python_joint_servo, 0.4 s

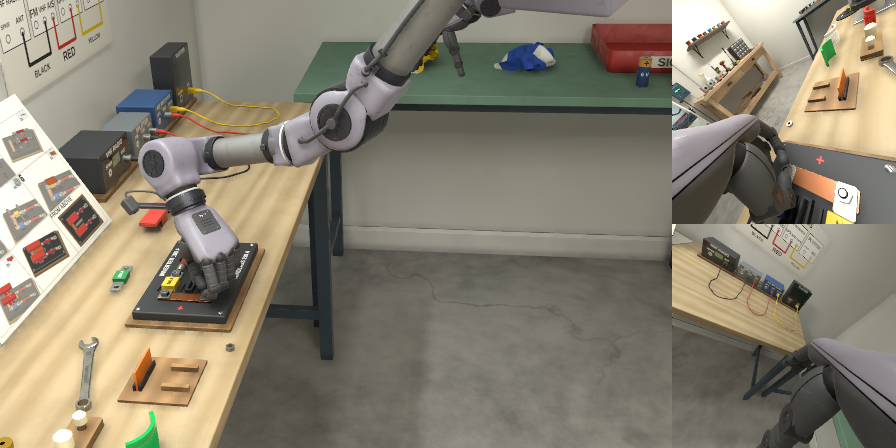R joints -26 60 114 34 -44 31, 408 -474 183, 0 0 -100, 100 0 0, 96, tips 15 -12 123, 26 105 124, 5 106 125, -16 106 122, -40 102 103. L joints 29 4 45 -10 -109 157, 428 378 34, -1 0 -100, 94 -33 -1, 1, tips 16 -34 108, 22 -58 110, 5 -43 74, -11 -40 66, -27 -37 59. Torso joints 638. Base. Camera -304 1189 704, 46 -76 -46, -86 -50 -3
right.servo_j([-0.457, 1.052, 1.995, 0.602, -0.765, 0.541])
right.gripper.move(0.096)
right.move_thumb(0.015, -0.012, 0.123)
right.move_index(0.026, 0.105, 0.124)
right.move_middle(0.005, 0.106, 0.125)
right.move_ring(-0.016, 0.106, 0.122)
right.move_little(-0.040, 0.102, 0.103)
left.servo_j([0.508, 0.078, 0.789, -0.179, -1.902, 2.738])
left.gripper.move(0.001)
left.move_thumb(0.016, -0.034, 0.108)
left.move_index(0.022, -0.058, 0.110)
left.move_middle(0.005, -0.043, 0.074)
left.move_ring(-0.011, -0.040, 0.066)
left.move_little(-0.027, -0.037, 0.059)
torso.move(0.638)
base.move(0.000, 0.000, 0.000)

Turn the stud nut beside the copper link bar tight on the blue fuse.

right.servo_j([-0.459, 1.053, 1.995, 0.601, -0.764, 0.544])
left.servo_j([0.317, 0.020, 1.036, -0.503, -1.747, 2.210])
left.gripper.move(0.000)
left.move_thumb(0.016, -0.038, 0.107)
left.move_index(0.022, -0.054, 0.108)
left.move_middle(0.005, -0.043, 0.072)
left.move_ring(-0.011, -0.040, 0.064)
left.move_little(-0.027, -0.037, 0.058)
